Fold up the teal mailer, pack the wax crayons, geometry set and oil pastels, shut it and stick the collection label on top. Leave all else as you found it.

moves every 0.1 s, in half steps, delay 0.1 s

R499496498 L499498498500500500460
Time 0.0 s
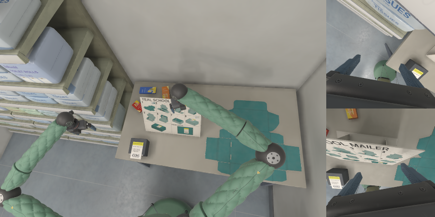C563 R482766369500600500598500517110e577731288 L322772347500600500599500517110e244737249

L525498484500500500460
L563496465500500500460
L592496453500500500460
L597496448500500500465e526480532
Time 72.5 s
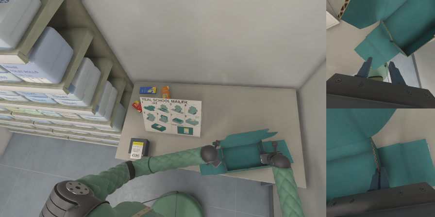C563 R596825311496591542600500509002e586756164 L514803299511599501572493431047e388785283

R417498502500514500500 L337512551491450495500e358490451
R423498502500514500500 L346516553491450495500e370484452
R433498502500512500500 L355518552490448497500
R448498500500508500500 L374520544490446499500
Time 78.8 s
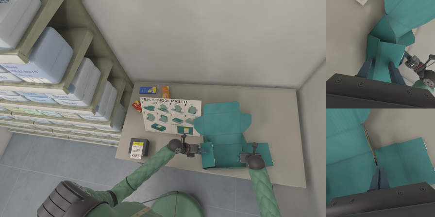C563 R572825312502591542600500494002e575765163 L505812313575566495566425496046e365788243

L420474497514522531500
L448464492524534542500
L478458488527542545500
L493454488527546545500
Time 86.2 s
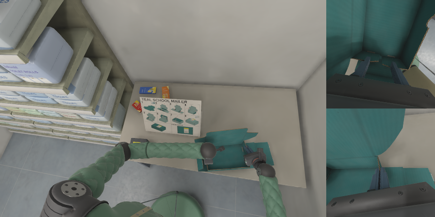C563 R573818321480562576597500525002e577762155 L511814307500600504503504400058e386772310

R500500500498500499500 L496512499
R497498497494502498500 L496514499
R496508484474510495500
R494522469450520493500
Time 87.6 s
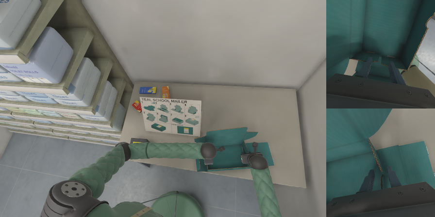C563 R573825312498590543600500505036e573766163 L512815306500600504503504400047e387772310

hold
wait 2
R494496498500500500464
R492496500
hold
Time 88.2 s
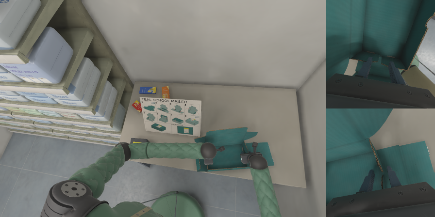C563 R572825312498590543600500505036e573766163 L512815306500600504503504400047e386772310

R496498499
hold
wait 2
L494502500502498501500
L496462499502496499500
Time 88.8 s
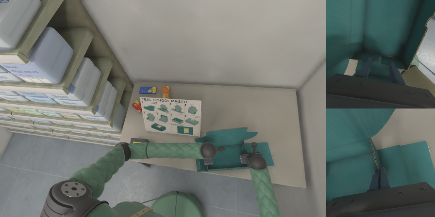C563 R572825312498590543600500505002e572767163 L512815306500600504503504400047e387772310

L495416495502490499500
L482398491500478492500
L460418487496464484500
L437450487492452477500
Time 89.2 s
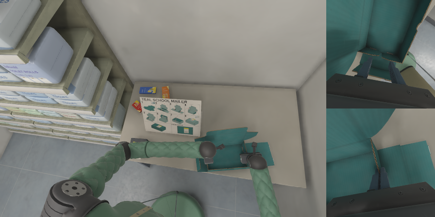C563 R572825312497590543600500506002e573766162 L510802306502600505512505401047e386772310

L425472488489446472500
L424488490483442471500
L436498493481442470500
L447506496479442471500
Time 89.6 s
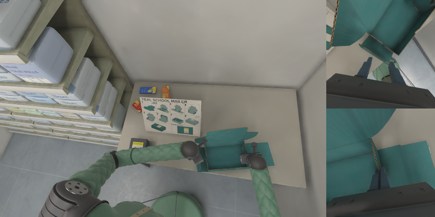C563 R572825312498590543600500505002e573767162 L497794303520598500547491412047e365777296

L459512497477444471500
L465516499474444472500
L468520502474446472500
L472522503474446472500
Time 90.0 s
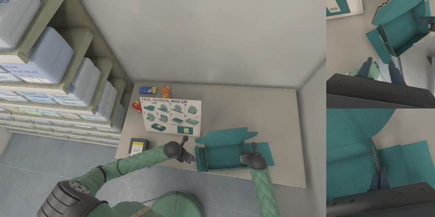C563 R572825312497590543600500505002e573766162 L488796303540591496574465442047e348780275

L476524504472446472500
L482528503473446470500
L492534506474450468500
L517546505480462466500
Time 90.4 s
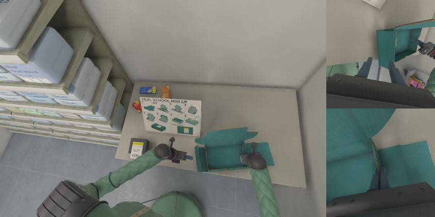C563 R572825312497590543600500505002e573766162 L483802304559581499579441483047e339780250

L538552506491478466500
L532538505498490479500
L512514501500496492500
hold
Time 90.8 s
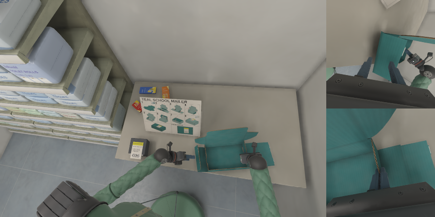C563 R572825312498590543600500505002e573767163 L488811305574567504567426503047e341781234

hold
R496498499 L536504497500500494500
L573512497501500488500
L587506501501500490500
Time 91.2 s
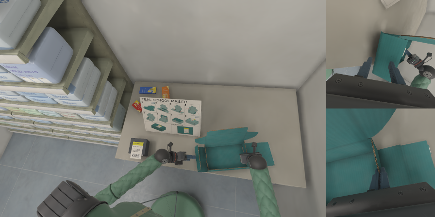C563 R572825312498590543600500505002e573767163 L491812305576565504565424504047e343782234

L576494502
L565494503500500506500
L558506501499500518500
L546518500497500541500
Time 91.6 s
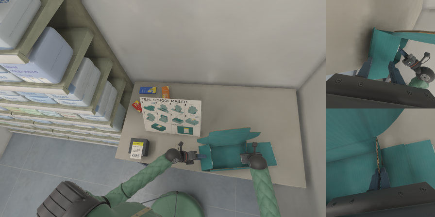C563 R572825312498590543600500505005e573766163 L507812305578563505563422504046e358787235

L533526501499500558500
L522532504505496566500
R492498498499496502500 L513538506515492566500
L506544508528488564500
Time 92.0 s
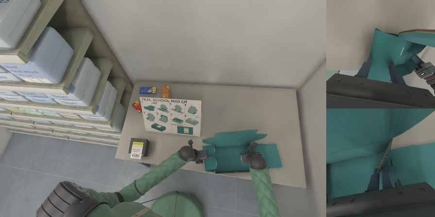C563 R572825312499590543600499504009e572767163 L514815306550587505586450504048e379791242

L499566512540488559500e563502536
L491588518549490557500e544500537
R499498504500500500500 L499500504500500500500
hold
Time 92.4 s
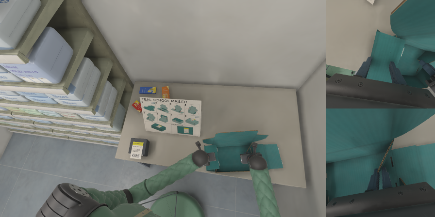C563 R573825312499590543600499505009e572767163 L516815306527595518596471504050e389791245

hold
hold
hold
hold
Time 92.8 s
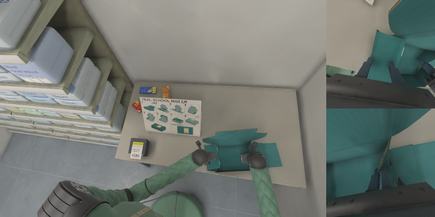C563 R573825313500590543600499504007e572767163 L516814306527595518596472505048e390791245

R492496498500498500518
R492496498 L496504499501500502503
hold
L496506499500500500500
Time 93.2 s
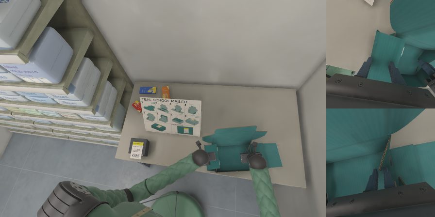C563 R573825312500590543600499504015e572767163 L516814306527595518596472504048e390791245

hold
L496504499
R499488496
R498450477
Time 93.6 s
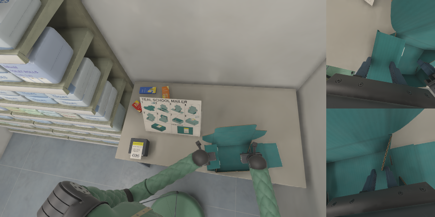C563 R573825312499590543600499504025e572767163 L516814306527594518596472504051e389791245

R498416462499494498500
R495424465492472492500
R491454481485450486500
R489476493481440480500
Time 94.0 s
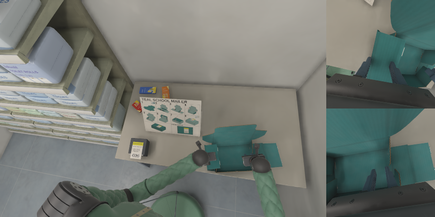C563 R572813306498591541599496513025e579761158 L516814306527594519596472504051e389791245

R490486497481438480500
R490492497481436480500
R491496495481436480500
R490502497482436483500
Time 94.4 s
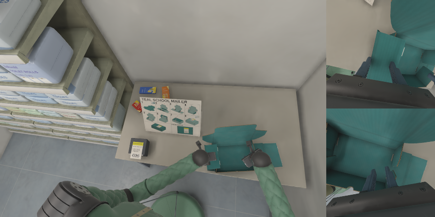C563 R571810305497596527583487555025e591752166 L516814306527595518596472504051e389791245

R492512500484438483500
R492526500485436486500
R492538500489436489500
R490550499491434489500
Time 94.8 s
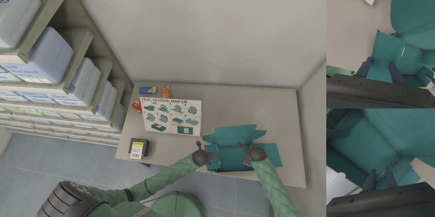C563 R570813305500599514547488587025e596747175 L516814306527595518596472504051e389791245

R492560500492436492500
R493564502495450495500
R496564501497468497500
R496552501499486498500
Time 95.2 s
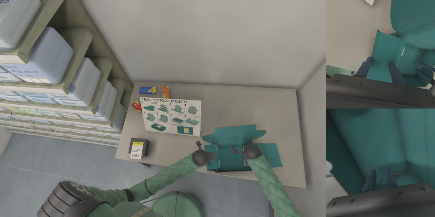C563 R568825305501600508504492600025e598745181 L516814306527595518596472504051e389791245

R498536499
R498516499500500500500
hold
hold
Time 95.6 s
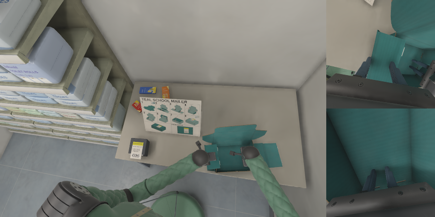C563 R568832305501600507498493600025e596747183 L516814306527594519596472504051e389791245

R494516498 L486506498483508487496
L476510496471514471500
R492518498 L476512496477512465500
L484512498491506464500
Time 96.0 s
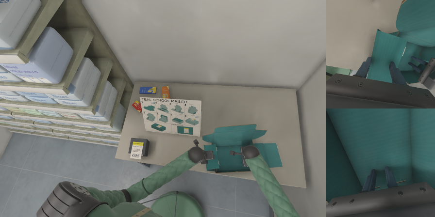C563 R568832305501600506498494600026e596747183 L514815306537592507593462503049e385791244

L494512500501502467500
L500512500502500471500
L513508499501498480500
L527502501
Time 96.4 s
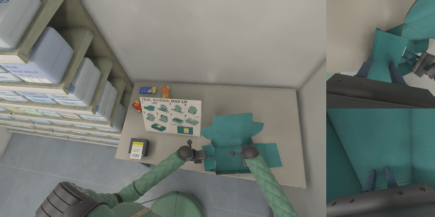C563 R568832305502600507497493600025e596747183 L512816306558581503581442502048e374790239

L533500501500500500500
L539502500500500506500
L541506501500500508500
L541512501500500508500
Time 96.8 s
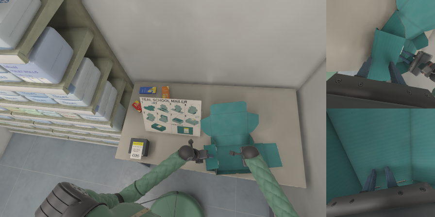C563 R568832305502600507497494600025e596747183 L515813306557582503582443502048e379791240

L539518500500500508500e543500518
L535524501501500511500
L529532502501500511500
L520536501502500509500
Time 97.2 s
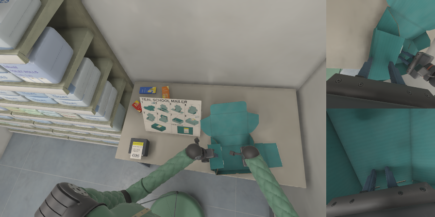C563 R568832305501600507497493600025e596747184 L521811306550587502587450503045e388791245

L510538501501500504500
hold
hold
L498520499502500501515
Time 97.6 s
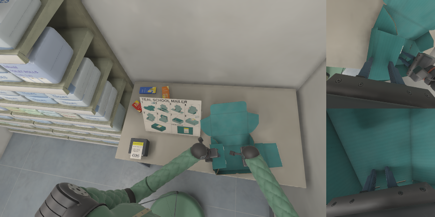C563 R568832305501600507497493600025e596747184 L524811306544590502590456503043e393791247

L492504498502500499500
L468490497501500480500
L433480496502502463500
L407470493504508470500
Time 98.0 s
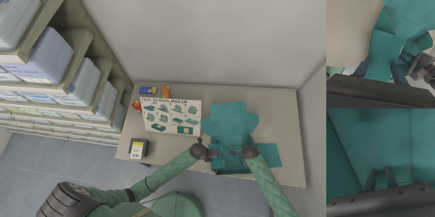C563 R568832305501600506497494600026e596747184 L523810306544590502590456503058e389791245

L403466490508518492500
L429466487515532514500
L462466486519544530500
L485464486521550537500
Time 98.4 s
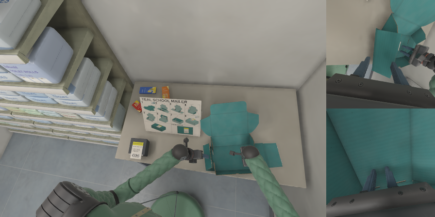C563 R568832305501600507497494600025e596747183 L505804304554584501584447489058e368789246

L491464487523552537500
L491464487523552537500
L491464487520548534500
L492476492512532524500
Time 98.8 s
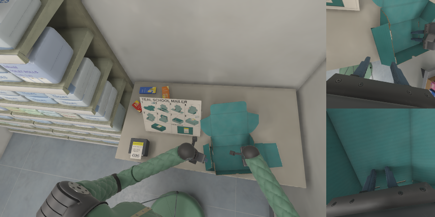C563 R568832305501600506497494600026e596747183 L503796301530595500583474451058e372787269

L493488496
hold
hold
R496464499502502501510
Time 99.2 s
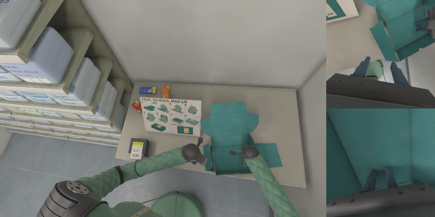C563 R568832305501600506497494600025e596747183 L502793300520598502577486438058e375785277

R501414502502506501500 L504498501501504502500
R512388516504528501500 L526494503506524510500
R513400520503552503500 L551492504512546518500
R517422528503566505500 L565490505515560523500
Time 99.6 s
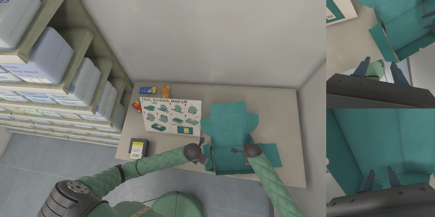C563 R569819306501600507505493600035e599743182 L504793300517599502574489433058e379784281

R519446530500570506500 L567492506513560522500
R518460532500572506500e473528530 L576496508511558520500
R519468536500572506500 L590504506508558517500
R522478541498572508500 L598516504503552511500
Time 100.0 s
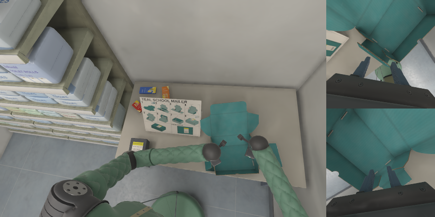C563 R574806313501600508553493585035e597746185 L520792302503600508539506408058e398777300

R525484544497570510500 L601530501498540506500
R525490546499570510500 L585556500497530503500
R526496549499572510500 L566584500496522501500
R524512548498566508500 L531604500497512497500
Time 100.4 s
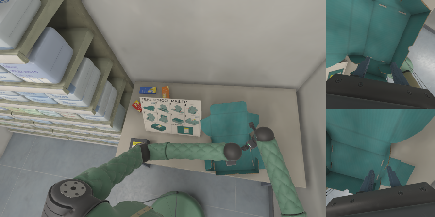C563 R579803321498600506585499552035e590752193 L539797303499600508510509401058e418771307

R519532545498558508500 L509612498
R507558529499536504500 L496604499501500498500e498510485
R498572514 L495592496
R495552503 L496572499
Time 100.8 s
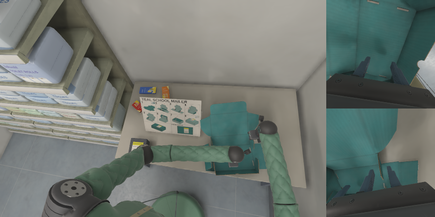C563 R584810331494600507600506508035e583757201 L545822303499600507502507400058e419772304

L497552497
R501498498 L498524499
R498498499 L496516499
hold
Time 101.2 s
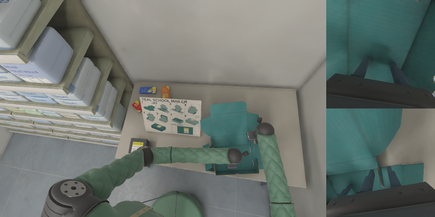C563 R583816332494600507600505507035e581759201 L545832303499600507502507400058e419773302

hold
hold
L496514499
R499496498
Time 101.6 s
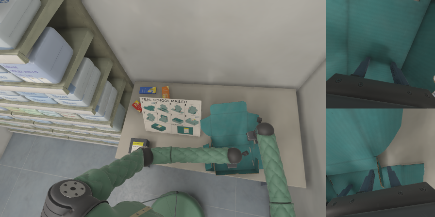C563 R583817332494600507600505507035e581759202 L545832303499600505502505400058e419774302

R501494498
R501496498
hold
hold
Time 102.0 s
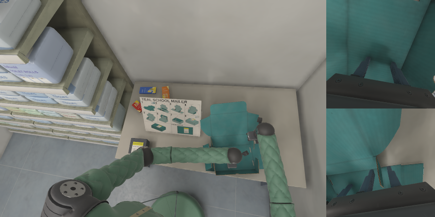C563 R584817332494600507600505507035e581759201 L545832303499600505502505400058e419774302

R498496499
R498496499500500500464
hold
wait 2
R498496499 L498498499500500500500
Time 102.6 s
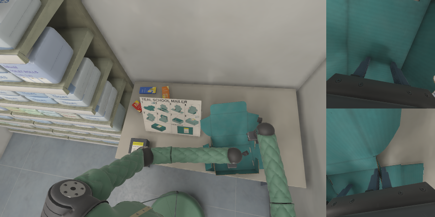C563 R584816332494600507600505508004e581759201 L545832303499600505502505400057e419774302

hold
hold
hold
hold
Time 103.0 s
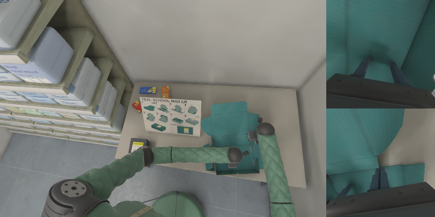C563 R584816332494600507600506508002e581759201 L546832303499600505501505400058e420774302

R497498497504500501500
R497498487524496504500 L496500499
R499498475546494506500 L498502499
R500500463556494507500
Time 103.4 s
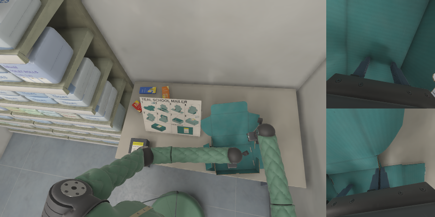C563 R584816331493599513599506509002e581760197 L545832303499600505502505400058e419774302

R500504463557492505500
R499506466553492504500
R498508470553490504500 L497502503
R498512470555490505500
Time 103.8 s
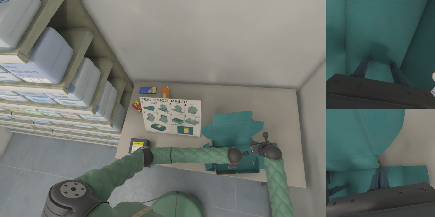C563 R584816325488587548599505515002e578763171 L545832303499600505501505400058e419774302

R498512470551492504500 L497494503
R499508479531494502500 L498454501
L496408499504500499500
R498500499500500500500 L488384497505500497500
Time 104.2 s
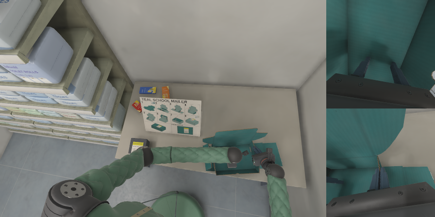C563 R585819319482562576597500523002e574763154 L545829303499600505502505400058e419773303

L471390494
L435426486
R497500497500500500500 L404466480
L398500480
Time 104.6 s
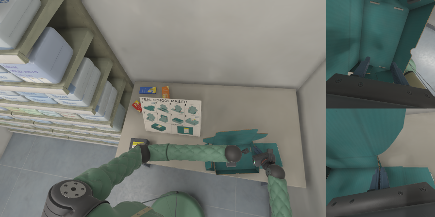C563 R585819319482562576597500523002e574763154 L539808302501600507502507400058e414772306

L414518489
L450528509
L482528526
L499526535498500501500
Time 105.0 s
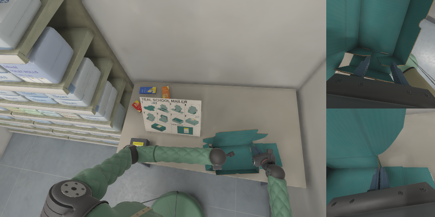C563 R585819319482562576597500523002e574763154 L522810300501600507501507400058e398774306

L503528528496500501500
L502524515
L499516502
hold
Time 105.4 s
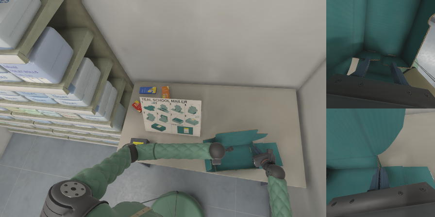C563 R585819319482562576597500523002e575763154 L523814306500600504501504400057e398773308

hold
R498500499500502500536
hold
R498498499
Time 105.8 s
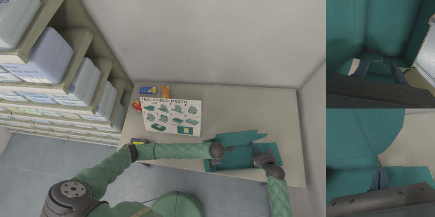C563 R585819319482562576597500523010e574763154 L523814306500600504501504400057e398773308

hold
hold
hold
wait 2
R498502493488504497500
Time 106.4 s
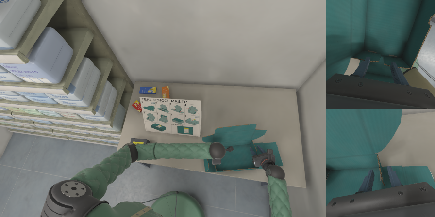C563 R585819319482562576597500522038e574763154 L523814306500600505501505400058e397773308

R497512482468514495500
R496522476454522494500
R495526472446524492500
R497534472444518491500
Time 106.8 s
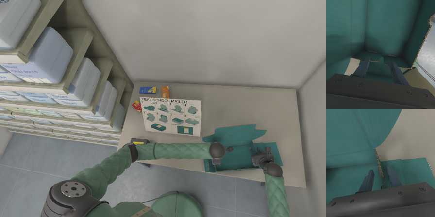C563 R585822316490576565599501514038e573765156 L523814306500600505501505400058e397773308

R498542477446510493500
R497538482457504497500
R499516489478502498500
hold
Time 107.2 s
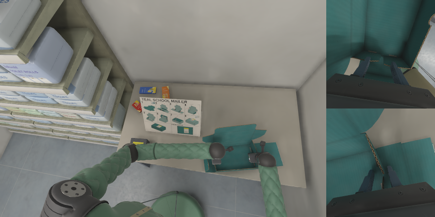C563 R584830311498594534600500505038e574766167 L523814306500600505501505400058e398773308

R497498497
hold
hold
hold
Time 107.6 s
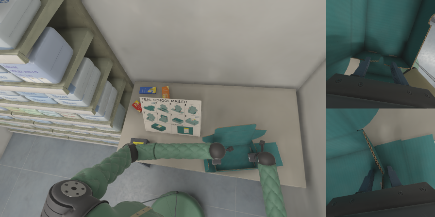C563 R585831311499595531600500504038e574766168 L523814306500600505501505400058e397773308

R496496501
hold
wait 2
R496498499500498500462
R494498498
